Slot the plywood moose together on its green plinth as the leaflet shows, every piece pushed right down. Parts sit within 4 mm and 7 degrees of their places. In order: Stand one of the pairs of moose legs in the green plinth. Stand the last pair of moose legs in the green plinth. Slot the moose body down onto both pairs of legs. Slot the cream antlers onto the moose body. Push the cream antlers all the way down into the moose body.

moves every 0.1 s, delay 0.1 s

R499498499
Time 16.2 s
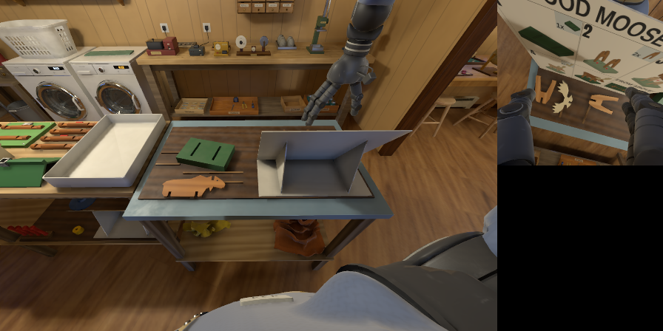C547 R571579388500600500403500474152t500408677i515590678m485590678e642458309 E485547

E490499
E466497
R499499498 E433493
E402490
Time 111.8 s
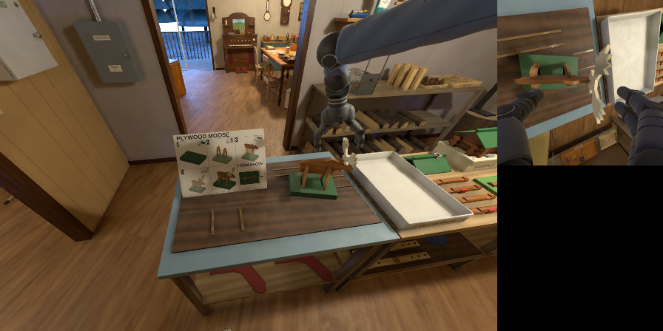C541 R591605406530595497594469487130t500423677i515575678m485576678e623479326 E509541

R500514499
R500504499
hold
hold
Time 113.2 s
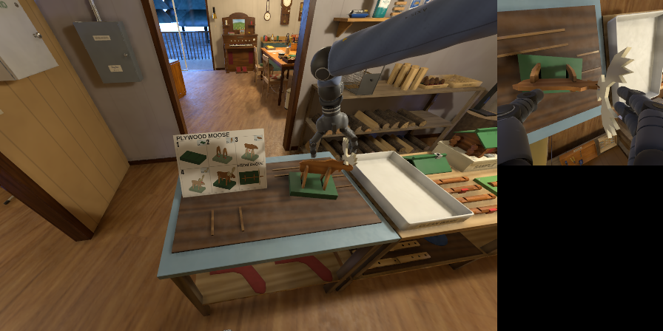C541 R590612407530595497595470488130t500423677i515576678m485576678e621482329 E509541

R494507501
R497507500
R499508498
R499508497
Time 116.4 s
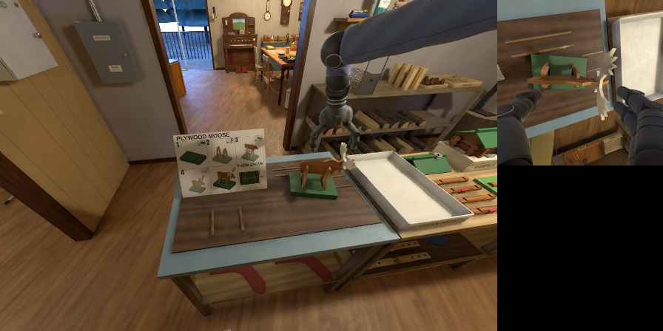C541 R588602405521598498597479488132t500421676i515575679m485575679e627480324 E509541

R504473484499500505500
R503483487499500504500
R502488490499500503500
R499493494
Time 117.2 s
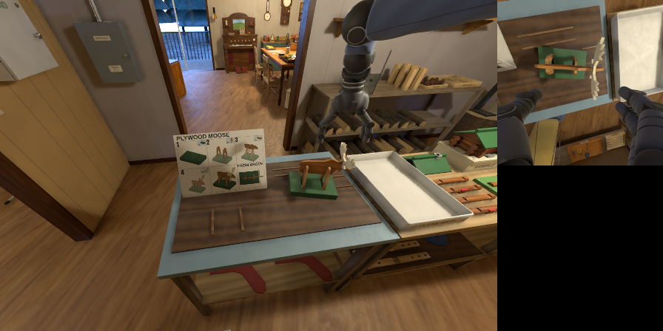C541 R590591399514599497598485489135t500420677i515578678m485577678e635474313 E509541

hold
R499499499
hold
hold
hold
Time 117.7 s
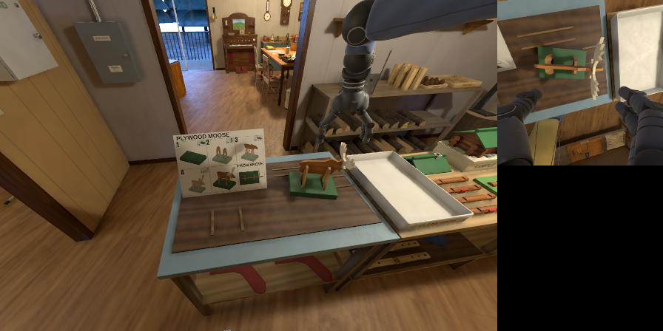C541 R590591399514599497598485489135t500421677i515578678m485577678e635474313 E509541

hold
hold
hold
hold
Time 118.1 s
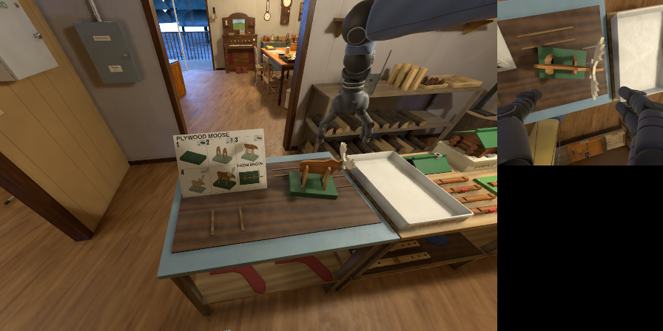C541 R590591399514599497598485489135t500421677i515578678m485577678e635474313 E509541

done
